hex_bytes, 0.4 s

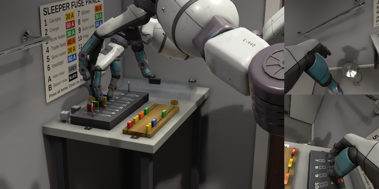R -128 493 1504, -4 100 -1, -78 -4 -63, 23, tips 22 36 153, 33 79 155, 9 79 154. L -63 307 1112, 0 100 0, 100 0 1, 119, tips 21 13 152, 30 -130 154, 6 -130 154. Base. Camera 1408, 0 31 95, 100 1 0

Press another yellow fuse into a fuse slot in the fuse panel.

97D71E7F08417EABD0CF3800800800800800800800800800800800800800800800000800800800800800800800800800800800800
